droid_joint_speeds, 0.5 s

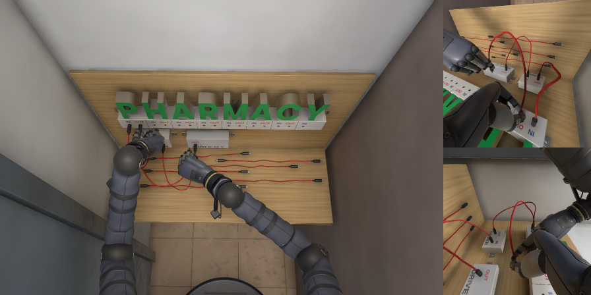R joints 40 6 -52 94 19 -41 -38, 598 132 226, 82 15 -55, 0 97 26, 1, tips 14 36 125, 16 58 126, 6 45 63, -10 43 56, -22 41 51. L joints 41 18 -9 103 23 -99 -112, 644 277 299, 81 42 -41, 0 69 72, 0, tips 17 -36 124, 17 -54 125, 7 -44 69, -10 -41 62, -21 -40 55. Torso joints 801. Base. Camera 190 21 1287, 39 1 -92, 2 -100 0

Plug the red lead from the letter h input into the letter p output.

[-0.01, 0.00, 0.00, 0.03, -0.02, -0.02, 0.01, 1.00, 0.000, 0.000, 0.000, 0.000, 0.000, 0.000, 0.000, 0.000, 0.000, 0.000, 0.000, 0.000, 0.000, 0.000, 0.000, -0.05, 0.02, 0.01, 0.12, 0.01, -0.06, 0.03, 1.00, 0.000, 0.000, 0.000, 0.000, 0.000, 0.000, 0.000, 0.000, 0.000, 0.000, -0.002, -0.003, -0.002, 0.000, -0.003, 0.000, 0.000, 0.000, 0.000]
